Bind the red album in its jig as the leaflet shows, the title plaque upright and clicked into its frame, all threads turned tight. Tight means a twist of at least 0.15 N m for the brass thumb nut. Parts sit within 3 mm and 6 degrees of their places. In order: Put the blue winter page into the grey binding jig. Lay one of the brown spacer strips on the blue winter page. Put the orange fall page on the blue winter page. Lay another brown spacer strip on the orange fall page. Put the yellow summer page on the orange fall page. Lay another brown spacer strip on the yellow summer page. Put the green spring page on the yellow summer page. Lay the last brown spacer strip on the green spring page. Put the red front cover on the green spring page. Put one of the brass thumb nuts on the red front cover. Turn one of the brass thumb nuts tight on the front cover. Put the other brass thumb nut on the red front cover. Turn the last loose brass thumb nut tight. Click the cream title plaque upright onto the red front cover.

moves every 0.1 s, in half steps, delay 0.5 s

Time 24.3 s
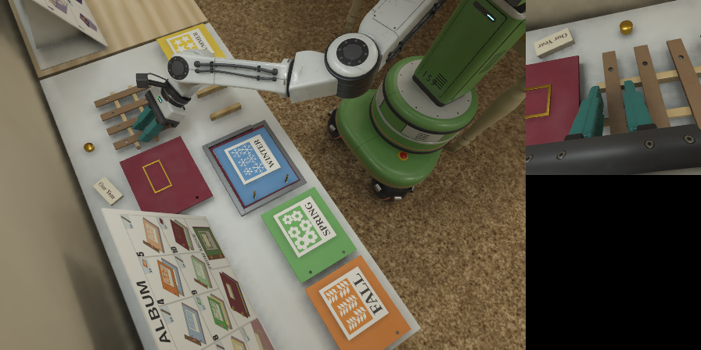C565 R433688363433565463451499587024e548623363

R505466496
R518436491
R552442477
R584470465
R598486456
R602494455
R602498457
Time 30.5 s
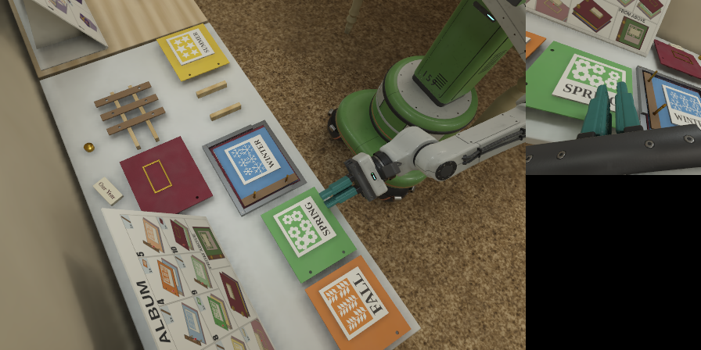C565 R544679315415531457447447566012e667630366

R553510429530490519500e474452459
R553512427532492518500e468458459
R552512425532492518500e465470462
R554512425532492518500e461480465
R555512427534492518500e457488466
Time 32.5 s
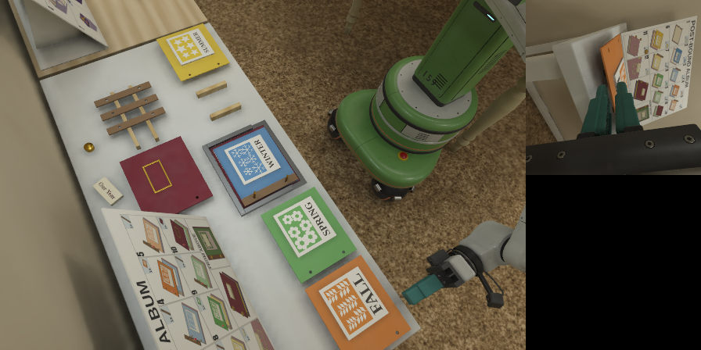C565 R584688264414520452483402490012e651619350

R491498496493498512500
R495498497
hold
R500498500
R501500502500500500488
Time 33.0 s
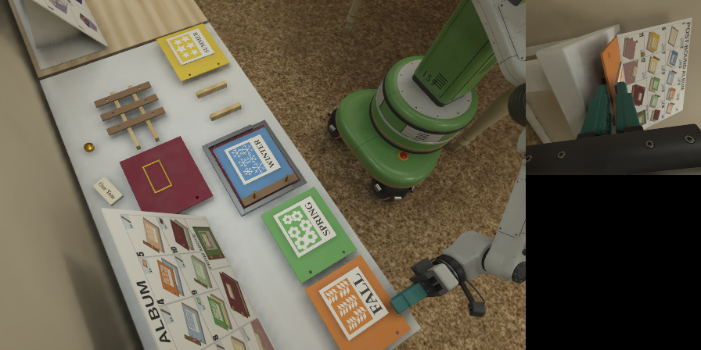C565 R577689260413511452490401494012e642627349

hold
R500498500
hold
hold
hold
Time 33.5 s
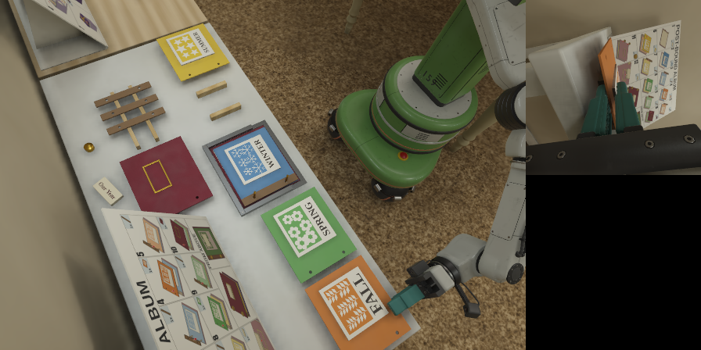C565 R576689259413505451496400497012e639631349

hold
hold
R492470510
R484444525
R469450554e569456516
R450478582499502502500e559484527
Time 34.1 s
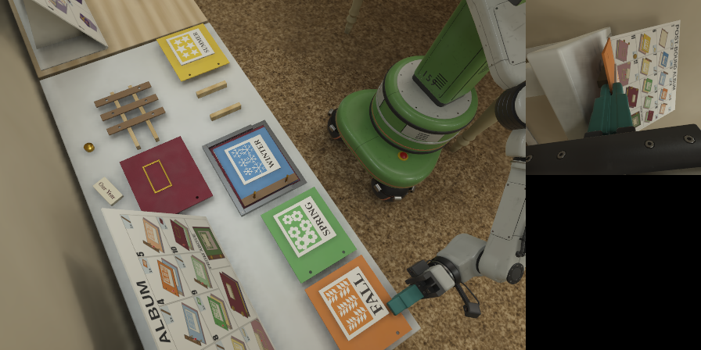C565 R576689259413505451496400497002e640631349

R441490593e551508534
R439490596e543522536
R439492596499502502500e535530538
R441494595e528542540
R441494593e520552544
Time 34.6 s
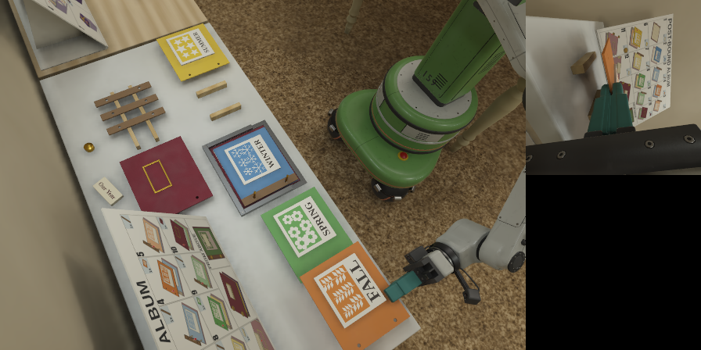C565 R571681267413505450495400497002e650624351

R439492594499500504500e516562550
R439494596
R441496595
R441494593499502502500
R441494593
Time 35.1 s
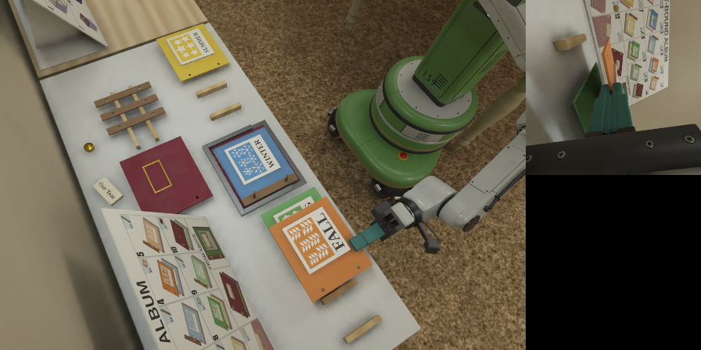C565 R555680293413504451497400498002e661630361

R441494595499500502500
R441494595
R441494593499500502500
R443498588
R459512563
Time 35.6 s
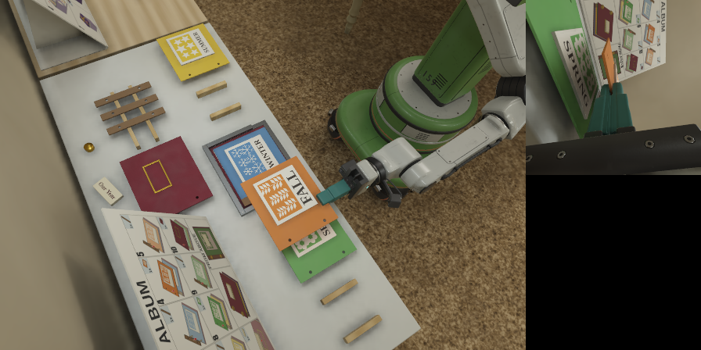C565 R539678318413502451499400499002e663650377

R477524535501502502500
R492522515
hold
R500500500
hold
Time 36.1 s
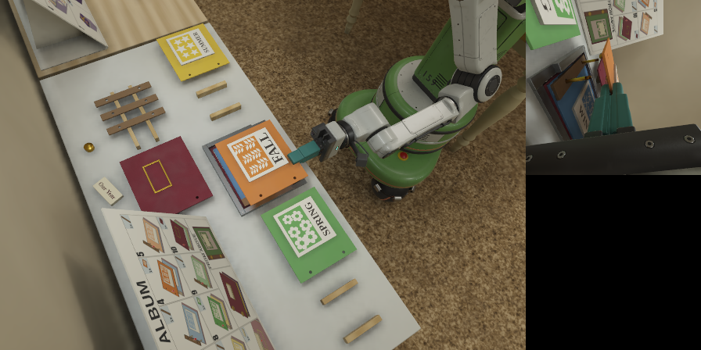C565 R524677342413500451500400500002e653672401

R500500500
R500506500
R502512499500498500500
R502514499
R500516500
R498528501503500495500
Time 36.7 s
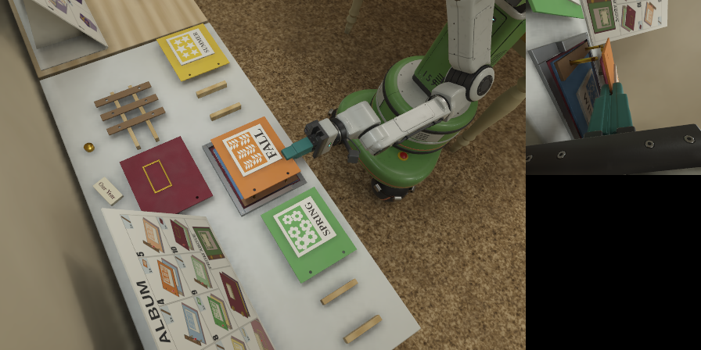C565 R522681345413500451500400500002e651675404

R500536500506500490500
R500524500504500493500
hold
R500500500
R500498500500500500500
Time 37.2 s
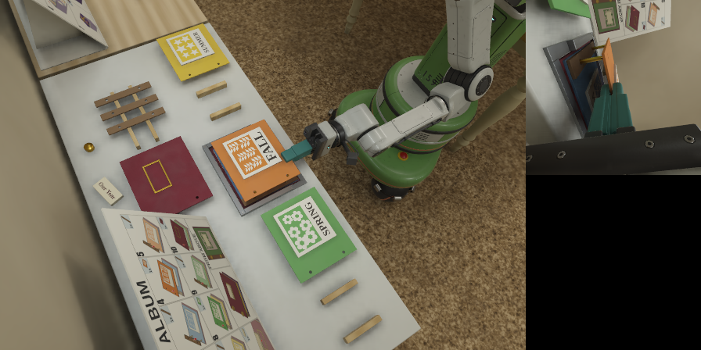C565 R522685345413501451500400500002e650675404

hold
hold
R500500500500500500510
R501500502500500500506
hold
hold
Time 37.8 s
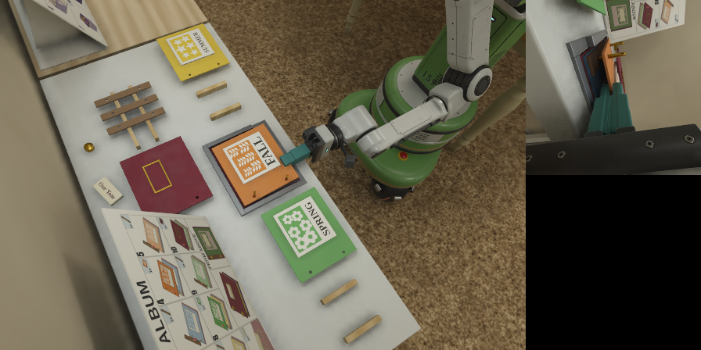C565 R522689345413506451495400497002e650675405

hold
hold
hold
hold
hold
R507500502504500493500
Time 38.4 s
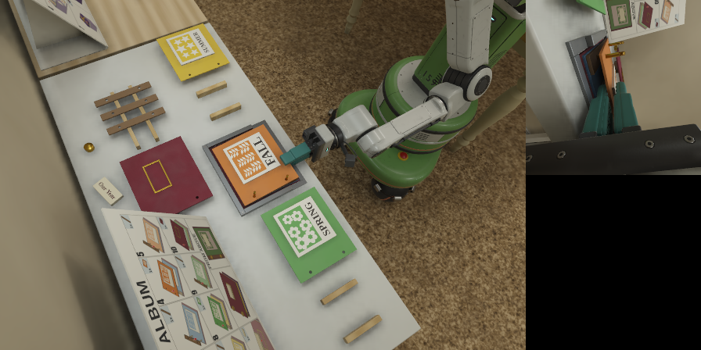C565 R522689345413506451495400497006e650676405

R514500506507500488500
R517500510508500485500e507502527
R517502510510500485500
R518500512509500487500
R518494514507500488500
R510472514505502482500
R499450513504504478500
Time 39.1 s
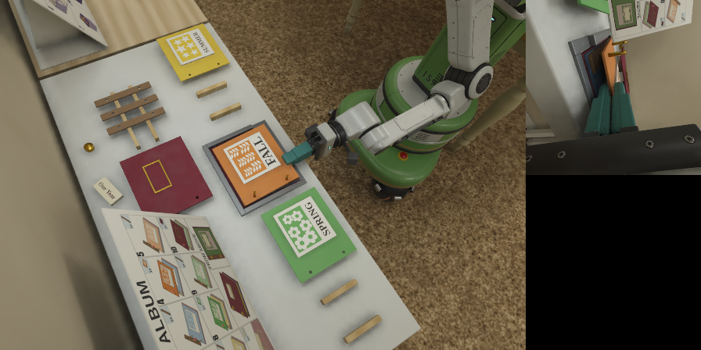C565 R524689346414513451489401494006e651675406

R496462509504504484500e486506494
R499486504e506492476
R500498500499500498500e519482464
Re520478461
R493494504497502497528e513482463
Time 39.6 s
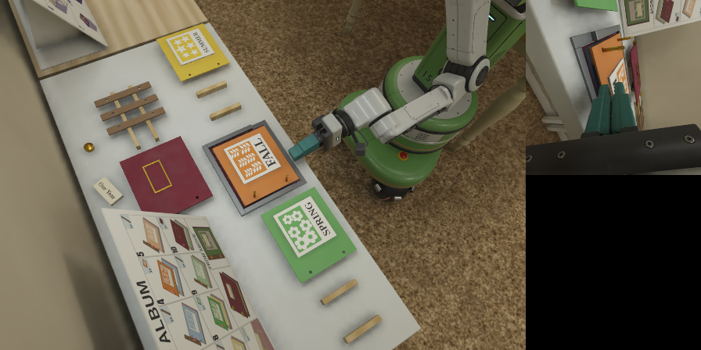C565 R527686349416528453474404488006e652676413

R472480518487508489500e488496464
R451470532478516481500e459512466
R437474534475518478500
R427482530475518478500
R420490526475518478500
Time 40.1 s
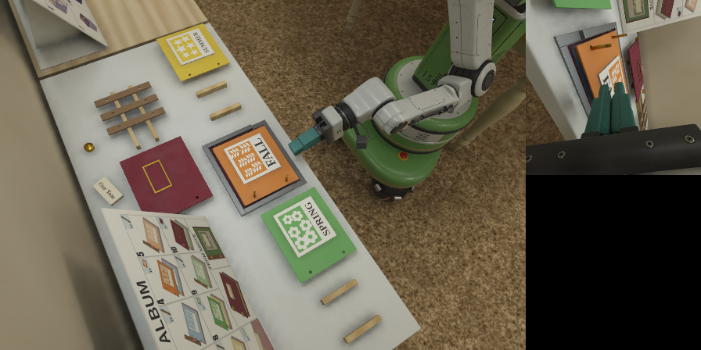C565 R527682350418533454469406487006e653674407

R415496523475518478500e406522476
R412500520475518478500e402520483
R412502518475518478500e400518490
R417504517476518480500e406512491
R422504517476518480500e418498475
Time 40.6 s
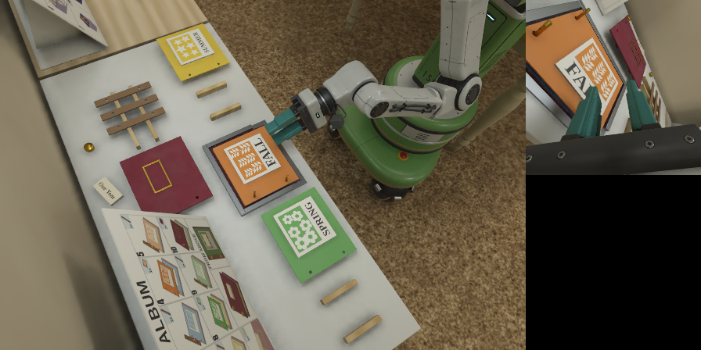C565 R512677358418539459453413511034e641677397

R421504515476518480500
R417504517476518480500
R413502516476518480500
R411502516476518480500
R411500516474518480500
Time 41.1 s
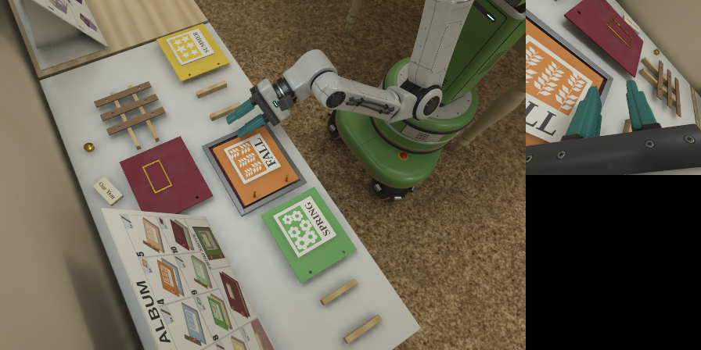C565 R489677363420547463441429538034e616681393

R411500516473518478500
R409500517475520478500
R411502516475520478500
R411502514473518478500
R413502514473518478500
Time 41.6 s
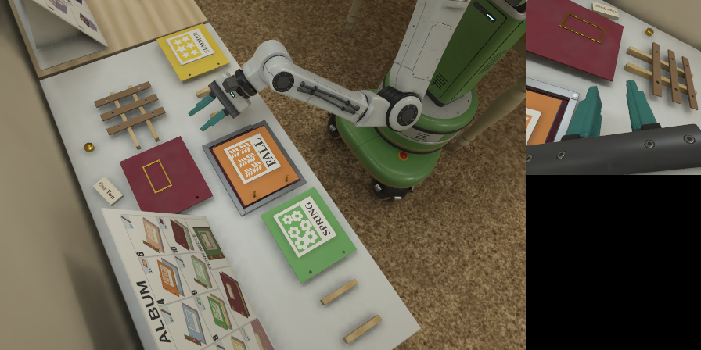C565 R466679368424555465437453562034e593671376

R416502513476518480500
R424500511478518481500
R450498506486512487500
R481498499
R497498497
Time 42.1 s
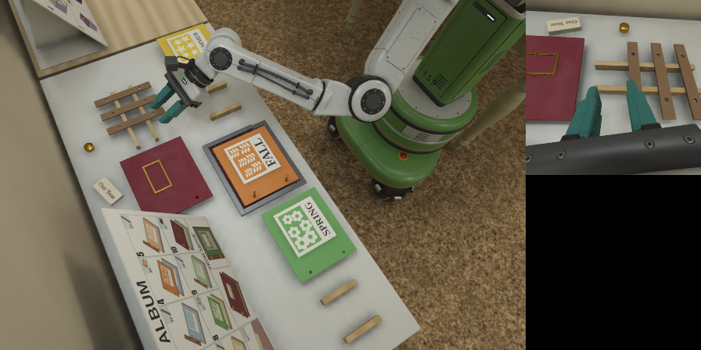C565 R442680373430561463443483580034e566654369

hold
R499500498
R494516493
R486534487
R487538491
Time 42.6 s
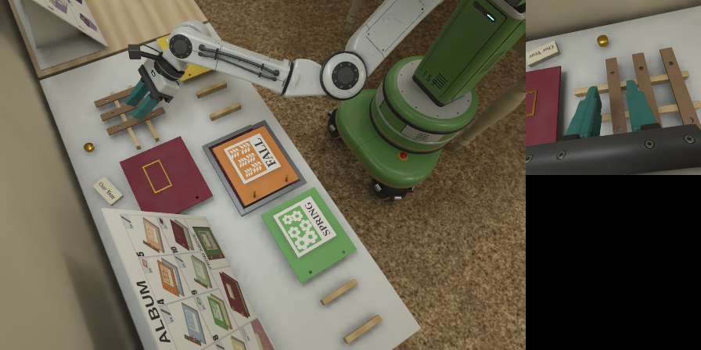C565 R429680375434564462450500587034e548641373

R495530495
R499518498
R500506500
hold
R500498500500500500475
hold
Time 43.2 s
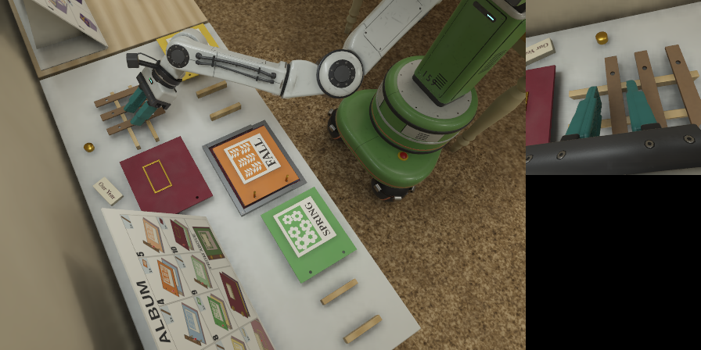C565 R427686373433564462451500587034e547642375

hold
hold
hold
hold
hold
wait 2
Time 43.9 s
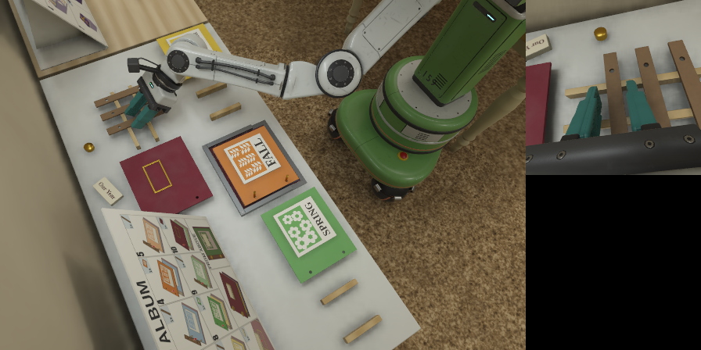C565 R426688373433564462451500587034e547642375

hold
R508468498
R518438491
R549444474
R578470458
R594488449
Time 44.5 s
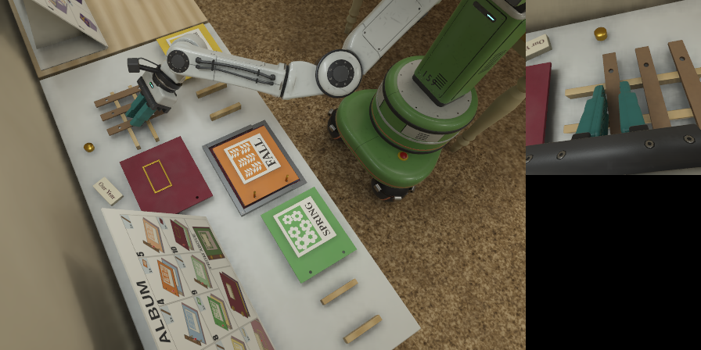C565 R426688373433564462451500587019e547642375

R596494451
R596498451
R598496448
R598496448
R596496449
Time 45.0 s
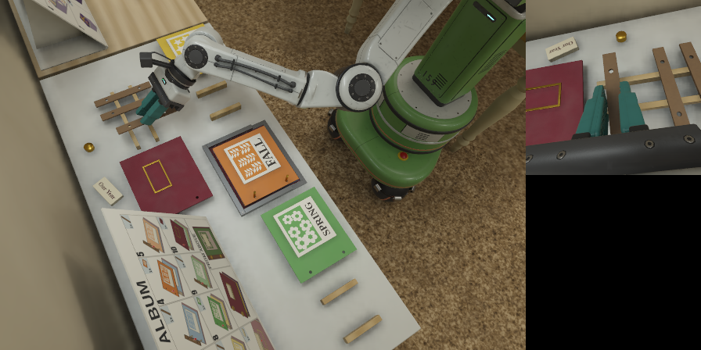C565 R439677366433564462451500587019e556643367

R596498449e601518489
R598496448500500500500
R598496448
R598496448
R596496449
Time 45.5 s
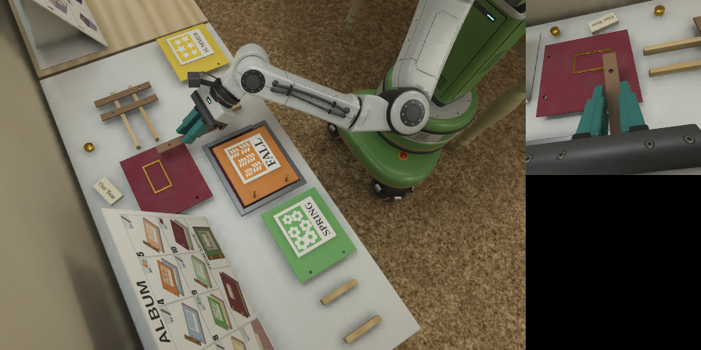C565 R464676353433564462451500587019e582649357

R596496449
R596498449e600466493
R591500452e595444484
R565514465e569448487
R536528482e537476498
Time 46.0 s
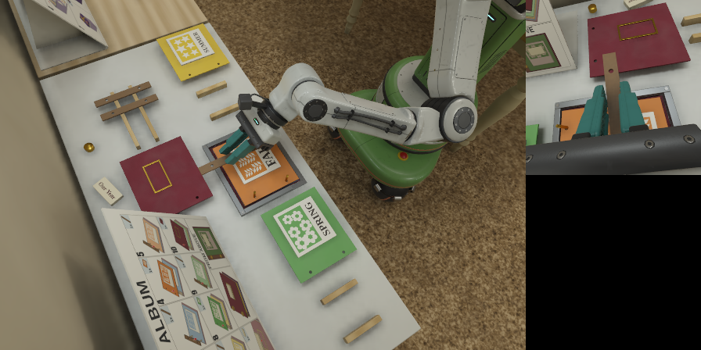C565 R490675339433564462451500587019e609652355

R515524494e515496502
hold
hold
hold
R499506498
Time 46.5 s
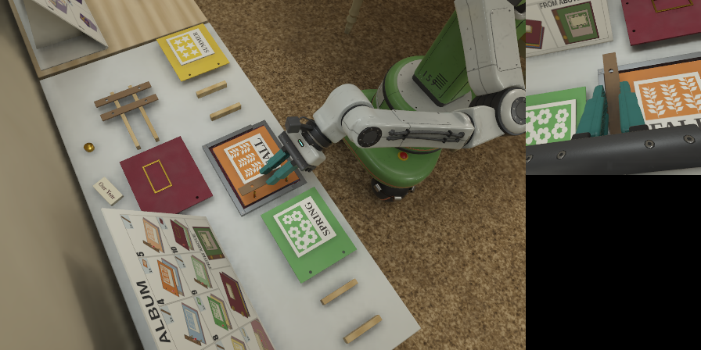C565 R511677328433564462451500587019e633643353

R499514498
R498516501
R501516502
R501520502
R500524500e499494496
R500528500e498488492
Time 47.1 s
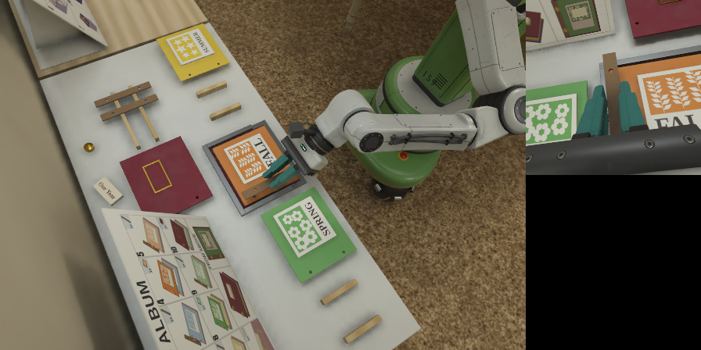C565 R513679327433564462451500587019e635642353

R500526500e498492494
R501516502499500498500
hold
hold
R500500500500500500510
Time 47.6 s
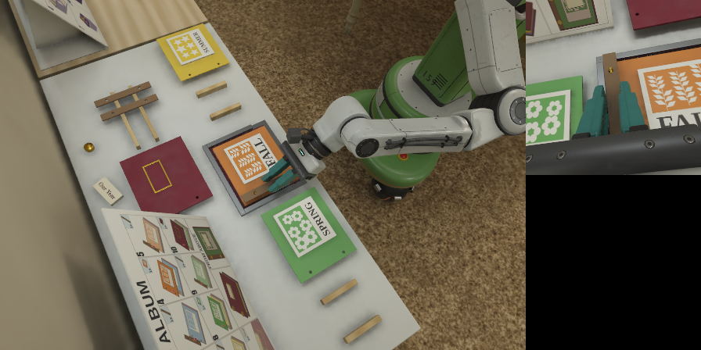C565 R512685327433564462450500587019e635643354

R500500500500500500508
hold
hold
hold
hold
hold
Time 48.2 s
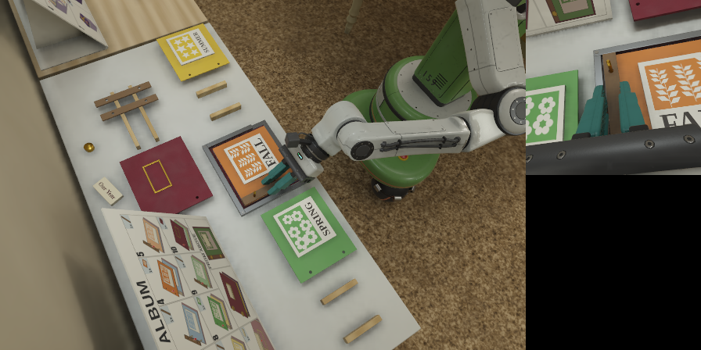C565 R512688327434564462451500587019e634642353

hold
R507464504
R514434515501500502485
R510442543507494511500
R499472573515488519500e516558543
R492492591519484524500
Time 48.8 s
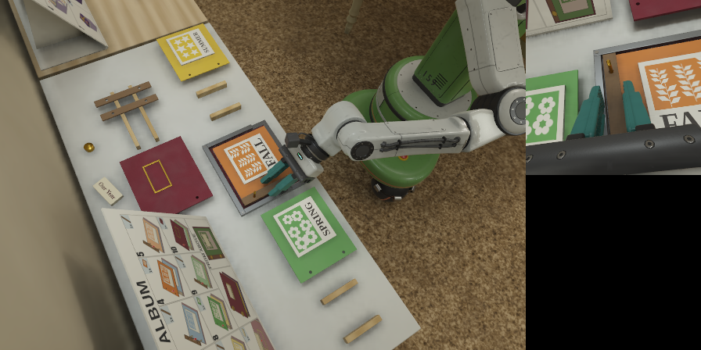C565 R512689327434564462451500587027e634642353

R491498594520482526500
R489502594520480528500
R489504594520480528500e495592597
R489504594520482526500e493586602
R489502594520482526500e492572600
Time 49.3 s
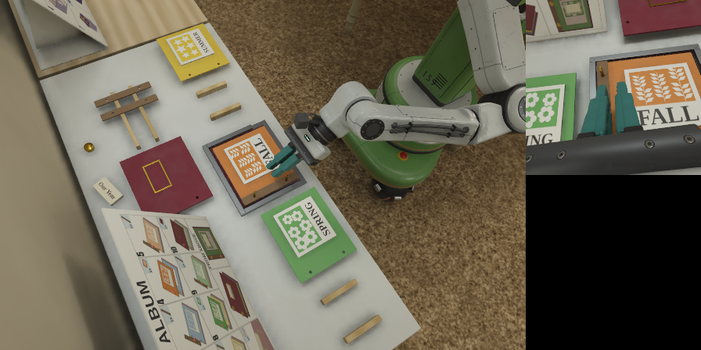C565 R514678336431562463447492585012e638644356

R489504594520482526500e494558593
R486504593520482526500e494546585
R484504592521484525500e492536575
R482504592521484525500e486530564
R477506591523486525500e481522543
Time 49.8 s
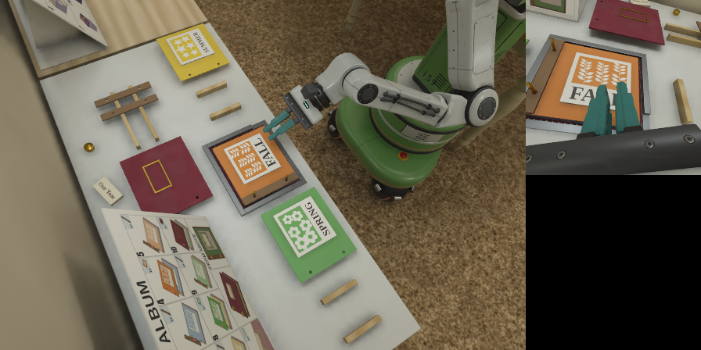C565 R512679361423551461439463570012e638668379

R472508588523486525500e473514514
R470508587525486524500e462510496
R468510588525488524500e452510492
R466510586527490524500e445512496
R465512584527490524500e438514502
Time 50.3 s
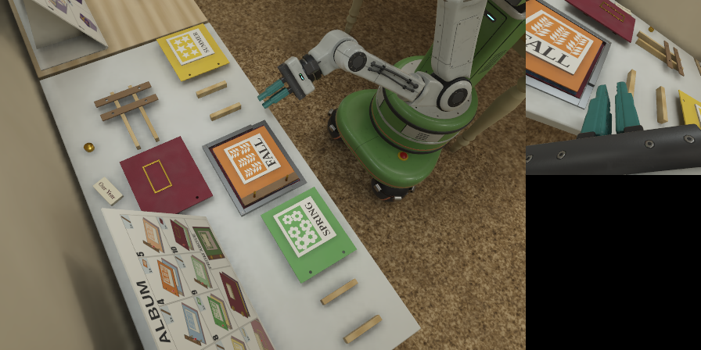C565 R508680386419539456442437551012e636680401

R465510584527488524500e435514512
R465510584527488524500e434514522
R463510585527490524500e436514532
R465512582527490524500e440512539
R467510577525490522500e449510547
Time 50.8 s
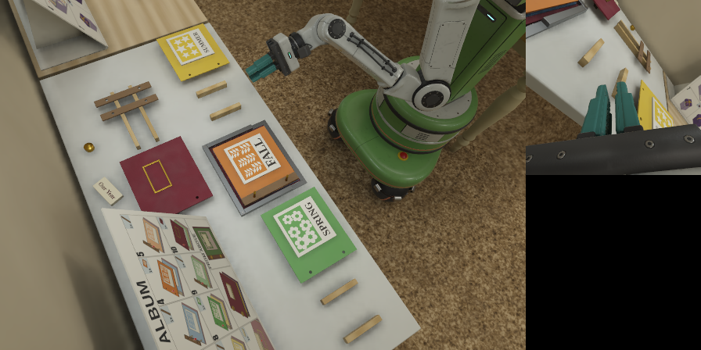C565 R500682410416531455454416527012e625683402

R472508566520492519500e459508549
R484506540511496511500
hold
hold
R500500500500500500500
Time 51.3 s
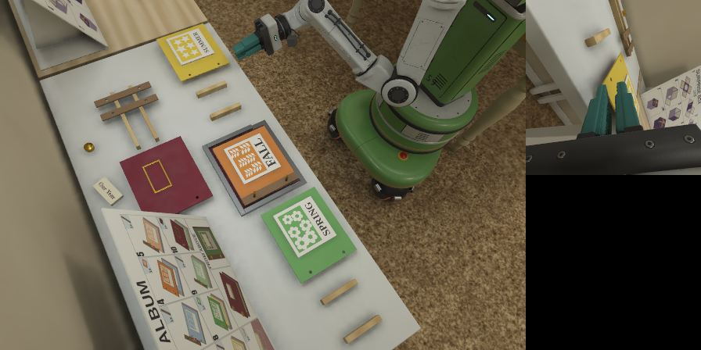C565 R490685432415524453473404500012e608687409

hold
hold
R482512488501500502500e491500498
R466524480499500504500e488500503
R466518480497500505500e490500509
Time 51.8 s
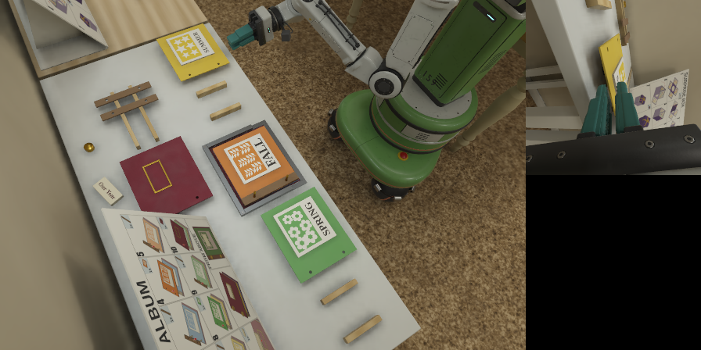C565 R486687441415520452482402490012e603688416

R473504487496500507500
R480498489494500510500
R487498491493500512500
R490496492493500512500
R490496494495500512500
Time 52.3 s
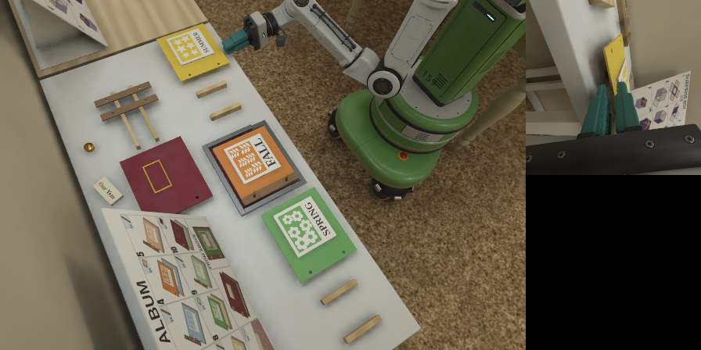C565 R482690439414518452484402491012e601688416

R493496498496500507500
hold
hold
R500500500500500500488
hold
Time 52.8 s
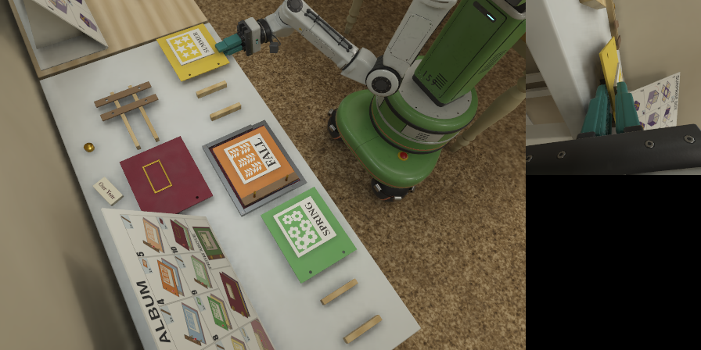C565 R477689436413507451494400496012e600688418

hold
hold
hold
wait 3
R508470490
R515444473
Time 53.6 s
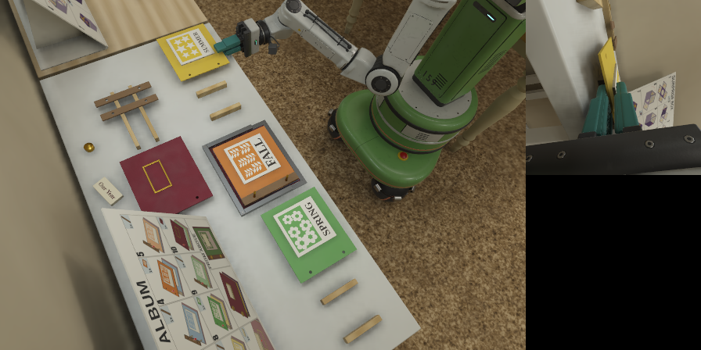C565 R477689436413505451496400497006e600689419

R530452442e515488427
R541476414499500502500e530478396
R549490399e538466384
R551494399499500502500e544460390
R551494399e552454401
